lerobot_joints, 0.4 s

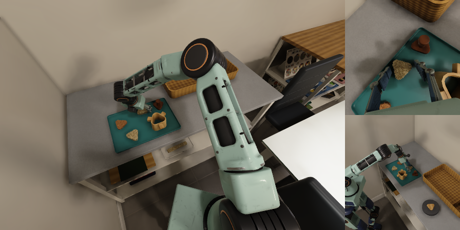R joints -24 64 47 88 -87 56 -75, 476 456 32, 43 3 -90, 6 -100 0, 77. Torso joints 427. Camera -8 153 695, 58 15 -80, 24 -97 0
{"j1.pos": -23.5, "j2.pos": 64.2, "j3.pos": 47.3, "j4.pos": 88.4, "j5.pos": -87.2, "j6.pos": 56.0, "j7.pos": -75.0, "grip.pos": 56, "t1.pos": 427.4}

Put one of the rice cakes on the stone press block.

{"j1.pos": -23.4, "j2.pos": 64.1, "j3.pos": 47.3, "j4.pos": 88.6, "j5.pos": -87.3, "j6.pos": 55.7, "j7.pos": -75.4, "grip.pos": 36, "t1.pos": 427.4}
